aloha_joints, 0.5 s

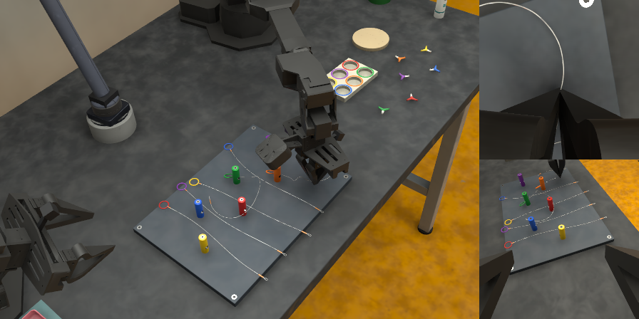R joints -4 -30 138 58 66 89, 306 -329 193, 30 76 -58, 91 -40 -6, 66. L joints 46 56 37 0 85 -73, 469 45 17, 2 -4 -100, 87 -48 4, 0. Camera 759 -598 819, -40 56 -72, 85 52 -7
[0.801, 0.971, 0.652, 0.008, 1.476, -1.277, 0.00, -0.072, -0.524, 2.413, 1.019, 1.147, 1.546, 1.00]

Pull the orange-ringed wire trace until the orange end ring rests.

[0.802, 0.963, 0.668, 0.011, 1.476, -1.237, 0.51, -0.072, -0.524, 2.413, 1.019, 1.147, 1.546, 1.00]
